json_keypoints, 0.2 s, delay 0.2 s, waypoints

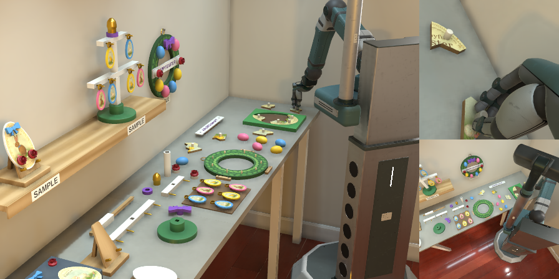R 644 -2 25, 0 5 -100, 100 -10 0, 5, tips 15 35 124, 24 56 125, 6 55 125. Base. Camera -1917 1357 1046, 87 -31 -39, -33 -94 1
{"arm": {"points": [643.6, -7.2, 145.2, 631.5, -0.4, 25.4, 656.7, -2.8, 25.4], "thumb": [15.2, 35.1, 124.4], "index": [24.2, 55.6, 125.4], "middle": [6.3, 55.3, 125.1]}, "base": [0.0, 0.0, 0.000]}

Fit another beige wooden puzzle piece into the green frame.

{"arm": {"points": [642.6, -5.4, 162.5, 632.7, 0.9, 42.6, 653.4, -1.1, 42.6], "thumb": [15.4, 39.9, 123.1], "index": [23.0, 54.1, 125.3], "middle": [6.5, 53.3, 125.1]}, "base": [0.4, 0.0, 0.000]}
